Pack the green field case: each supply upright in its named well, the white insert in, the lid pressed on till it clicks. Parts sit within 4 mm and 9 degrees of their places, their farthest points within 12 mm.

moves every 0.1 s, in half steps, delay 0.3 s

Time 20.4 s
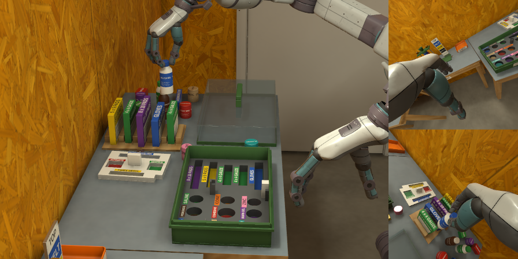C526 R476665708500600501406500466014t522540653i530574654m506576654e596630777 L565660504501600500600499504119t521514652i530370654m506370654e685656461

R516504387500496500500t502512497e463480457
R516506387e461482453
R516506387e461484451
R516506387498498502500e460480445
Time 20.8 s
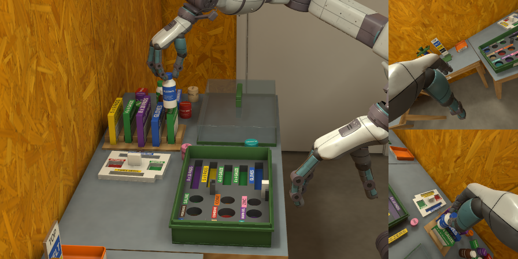C526 R479666683500600500406500465014t522540653i530574654m506576654e589626770 L565660504501600500600499504119t521514652i530370654m506370654e685656461

R516504387e460480441
R516504387500498500500e458480435
R516506387500498500500e459482431
R516504385e459484427
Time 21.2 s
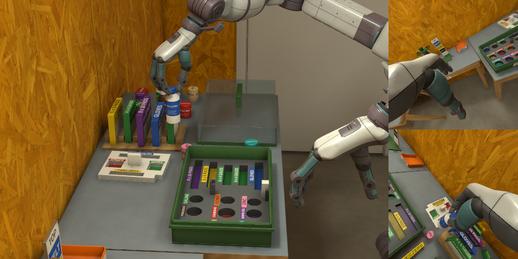C526 R483668659500600500407500464014t522540653i530574654m506576654e580622759 L565660504501600500600499504119t521514652i530370654m506370654e685656461

R516506387500498500500e461486425
R516504387e463486421
R516506387500498502500e466486417
R516506387500496502500e470486416
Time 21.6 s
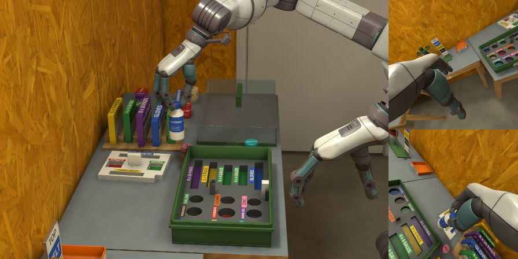C526 R487669634500600500407500462014t522540653i530574654m506576654e571618744 L565660504501600500600499504119t521514652i530370654m506370654e685656461

R516506387e472488412
R516508387e474492410
R516508387e476496408
R516516389500498502500e478500406
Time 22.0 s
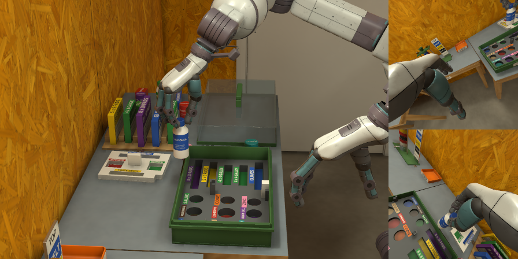C526 R490670610500600501408500461014t522540653i530574654m506576654e564615726 L565660504501600500600499504119t521514652i530370654m506370654e685656461

R515526393e480508406
R512538407e483516421
R511548425500498500500e486520435
R508550448e489520453
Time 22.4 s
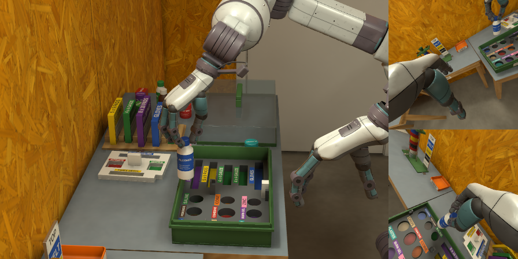C526 R494673586499600501408500460014t522540653i530574654m506576654e559614705 L566660504501600500600499504119t521514652i530370654m506370654e685656461

R504552468498498502500e490522469
R503542484
R502532494
R500520498
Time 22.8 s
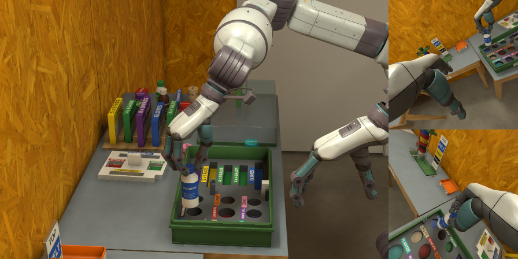C526 R496683569500600501409500459014t522540653i530574654m506576654e555618690 L565660503501600500600499504119t521514652i530370654m506370654e685656461

R500512500
R500506502
hold
hold
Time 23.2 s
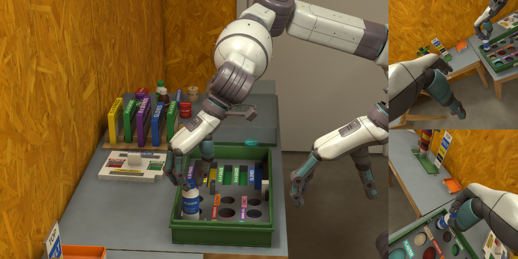C526 R496690566499600500409499458014t522540653i530574654m506576654e554621689 L565660504501600500600499504119t521514652i530370654m506370654e685656461

hold
R500504496502500500500
R501510492
R503510492502500498500
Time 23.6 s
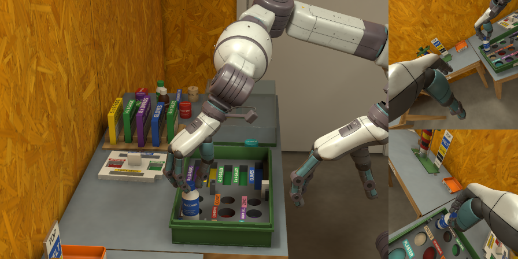C526 R496691567499600500409499458014t522540653i530574654m506576654e554622689 L565660504501600500600499504119t521514652i530370654m506370654e685656461

R502506494
R500506496
R500508498
R502512500
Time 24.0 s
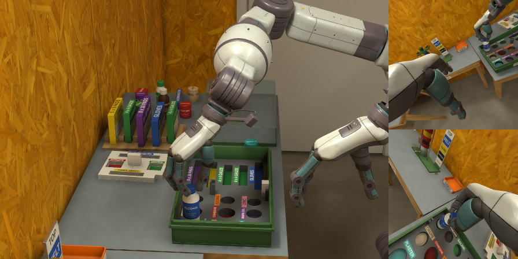C526 R497693565499600502409500458014t522540653i530574654m506576654e554623687 L565660503501600500600499504119t521514652i530370654m506370654e685656461

R502516500
R500518500
R500518500t501509498i499495499
R500516500t500503499i500498499m500498499e500500498
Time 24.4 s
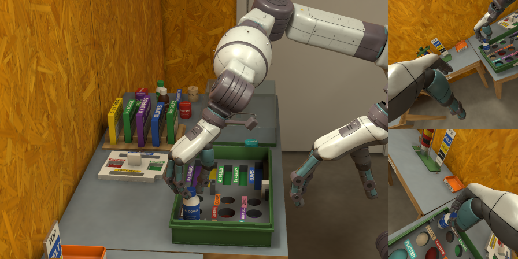C526 R497695565500600502409500458014t522540653i530574654m506576654e553624687 L566660504501600500600499504119t521514652i530370654m506370654e685656461

R500512500t500499500i500501500m500501500
hold
Ri500501500m500501500
R500502502t500499500i500501500m500501500
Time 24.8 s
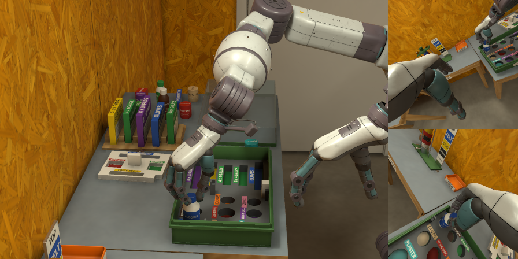C526 R497698565500600502409500458015t522540653i530575654m506576654e553625686 L565660504501600500600499504119t521514652i530370654m506370654e685656461

Rt500497500i500503500m500503500
R500502500t500494500i500506500m500507500
Ri500507500
Rt500497500i500504500m500503500
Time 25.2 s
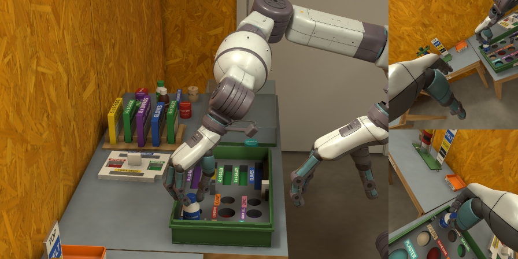C526 R497699565499600502409500458018t522539653i530576654m506577655e553625686 L566660504501600500600499504119t521514652i530370654m506370654e685656461

R500498500
R500488502
R500476506
R499460518
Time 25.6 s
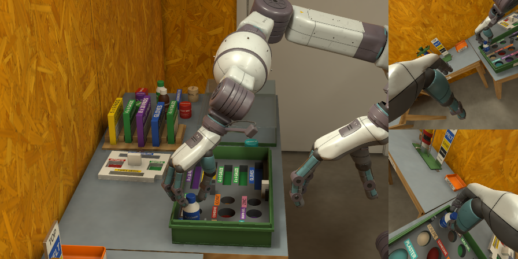C526 R497699565499600502409500458029t522533653i530583654m506584655e553625686 L566660504501600500600499504119t521514652i530370654m506370654e685656461

R500450536500498500500t500498500i499502500m500502500
R498454566500496500500t500495500i499505500m500505500e511476567
R496468592500494500500e516478589
R495486608500494498500t500496500e517494603
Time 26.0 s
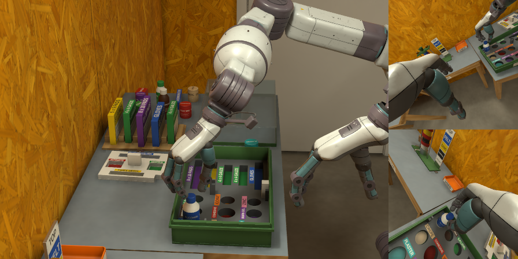C526 R497693568499600502409500458029t522533653i530583654m506583655e554623688 L565660503501600501600499504119t521514652i530370654m506370654e685656461

R497502610500496498500e517510605
R495510608498496498500e521512604
R497516606500494498500e525512600
R497518608500494498500e528518596
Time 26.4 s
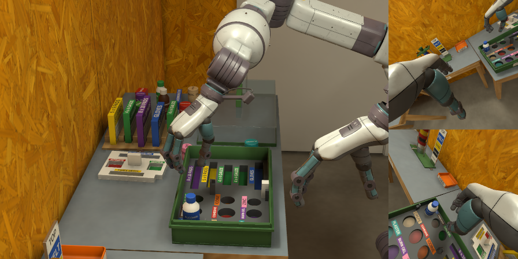C526 R496687588499600502411500455039t521528653i529588654m506588655e557620706 L566660504501600501600499504119t521514652i530370654m506370654e685656461

R497516608500494498500e532520594
R497518608500494498500e536524595
R497516606e538524589
R495518606500496498500e542520585
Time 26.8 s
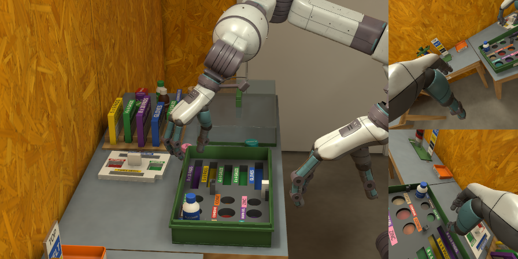C526 R495690611499600501413500451039t521528653i529588654m506588655e562623728 L566660503501600501600499504119t521514652i530370654m506370654e685656461

R495518608500494498500e545524581
R495518606500494498500e545524575
R497522604500494498500e547528573
R496522594e544526563
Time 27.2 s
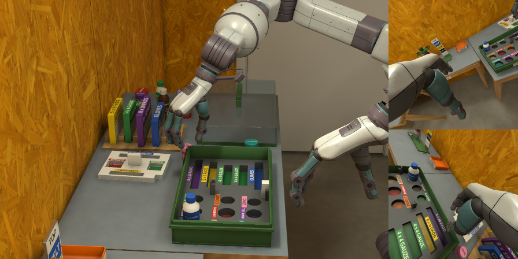C526 R494694634500600501415500448039t521528653i529588654m506588655e570628747 L566660504501600501600499504119t521514652i530370654m506370654e685656461

R498528582500496500500e539522551
R498530562
R497528542500498498500
R499526522
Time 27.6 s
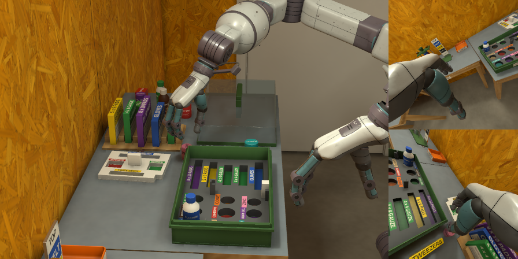C526 R493699655500600500417500444039t521528653i529588654m506588655e580633763 L566660504501600500600499504119t521514652i530370654m506370654e686656461

R499520510500500500500
R500512502
R500506500
hold
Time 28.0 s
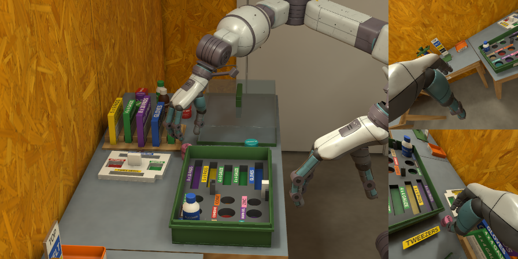C526 R493705663501600500418501443039t521528653i529588654m506588655e584638769 L566660504501600500600499504119t521514652i530370654m506370654e685656461

hold
hold
R498514496
R498530494
R498540496
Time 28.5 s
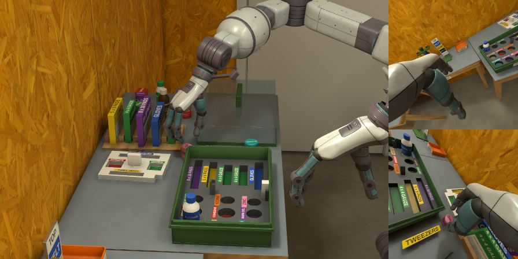C526 R492706663500600500418500443039t521528653i529588654m506588655e584638769 L566660504501600500600499504119t521514652i530370654m506370654e685656461

R498538500t500502500m500498500e496508498
R500530500t500505500i500496500m500495500
R500520500m500495500
Rt500504500m500495500
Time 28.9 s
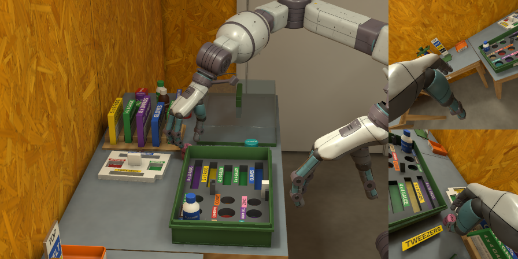C526 R492711662500600500418500443039t521528653i529588654m506588655e583641768 L566660504501600500600499504119t521514652i530370654m506370654e685656461

R500504500t500503500i500496500m500495500
Rt500503500m500495500
Rt500498500i500496500m500500499
Ri500496500m500500499
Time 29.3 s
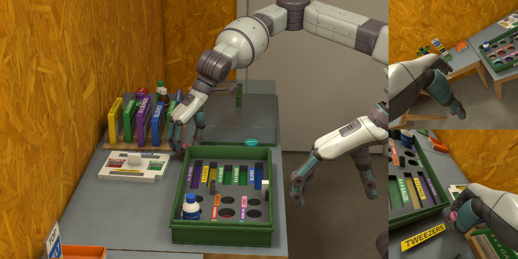C526 R492716663500600500418500443031t522532653i529584654m506584655e583642768 L566660504501600500600499504119t521514652i530370654m506370654e685656461

Ri500496500
Ri500496500
Rt500501500i500501500m500501500
R500496500t500505499i500499499m500499500
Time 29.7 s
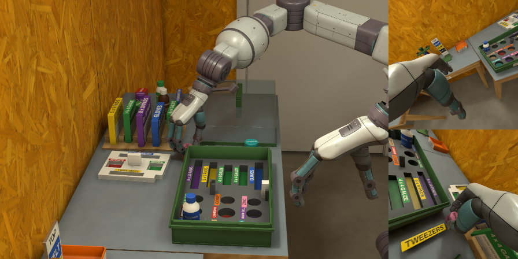C526 R492716662500600500418500443028t522532653i529580654m506581654e583642768 L566660504501600500600499504119t521514652i530370654m506370654e685656461

R500490500t500506499
R500480500i500498499
R500474500i500497500
R500476500t500505499m500498499
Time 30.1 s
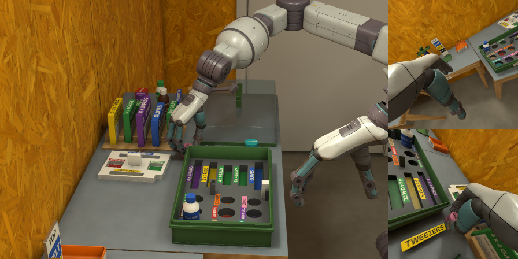C526 R492716662500600500418500443028t522532653i529579654m506581654e583642768 L566660504501600500600499504119t521514652i530370654m506370654e685656461

R500484500t500506499i500496499m500497499
R500492500
Rt501507499i500495499m500497499
Rt501508499
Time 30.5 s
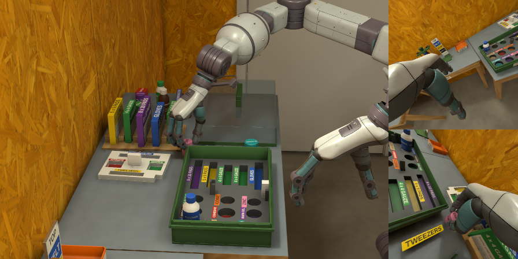C526 R492711663500600500418500443026t522533653i529578654m506581654e583641768 L566660504501600500600499504119t521514652i530370654m506370654e685656461

Rm500497499
R500498500t500509498i500494498m500496499
R500490500
R500476500t500509498m500495499
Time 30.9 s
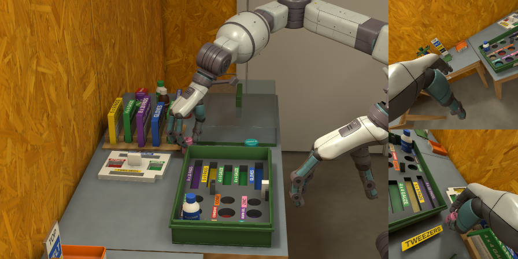C526 R492710663500600500418500443024t522534653i530577654m506581654e583640768 L565660504501600500600499504119t521514652i530370654m506370654e685656461

R502456496500498500500t501510498e504476498
R507438488500494500500
R520426465500486500500i500494499
R536428442500476500500
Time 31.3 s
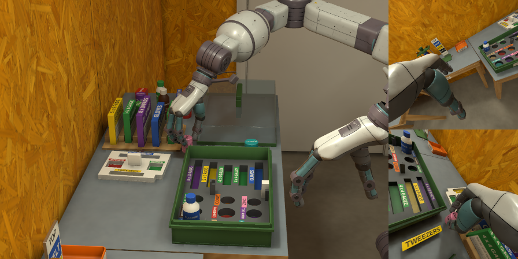C526 R492709663500600500418500443024t521534653i530577654m505580654e583640769 L565660504501600500600499504119t521514652i530370654m506370654e685656461

R547452423500468500500t501511497e485478479
R554478413500464500500i499493498e476488470
R556498408500462500500e470498466
R558512408500460500500e466510464
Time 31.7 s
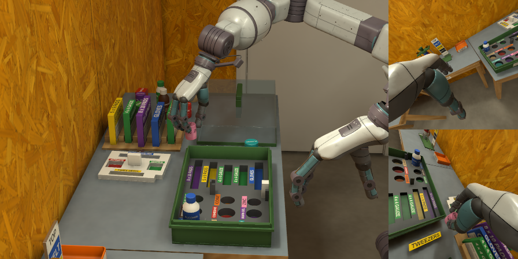C526 R497694656500600500424500435023t522534653i530576654m505580654e583634767 L566660504501600500600499504119t521514652i530370654m506370654e685656461

R559516406498460500500e463512457
R557514406498462498500e461512453
R558514408498462498500e461514451
R558516408498462500500e460516445
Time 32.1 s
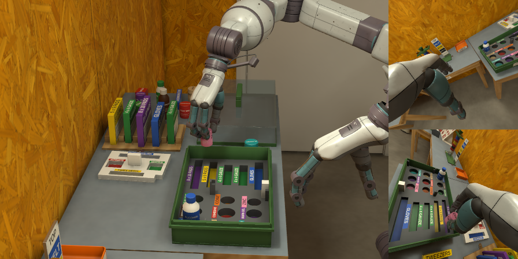C526 R507691639499600500442500419023t522534653i529576655m505580654e577633759 L566660504501600500600499504119t521514652i530370654m506370654e685656461

R556516408498462500500e458518439
R556518408498462500500e458520435
R554520415498464500500e460524433
R547522425500468498500e466522440
